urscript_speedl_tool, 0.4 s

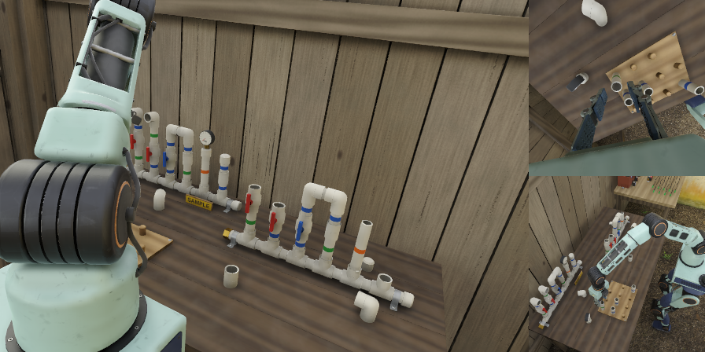R -393 417 883, 0 100 -2, 76 -1 -65, 48. Base. Camera 564, 5 37 93, 99 -12 0

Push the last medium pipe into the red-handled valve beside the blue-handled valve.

speedl(in_tool([-0.001, -0.001, 0.013, 0.00, 0.00, 0.00]), a=5)
rq_move(167)
set_base([0.000, 0.000, 0.000])
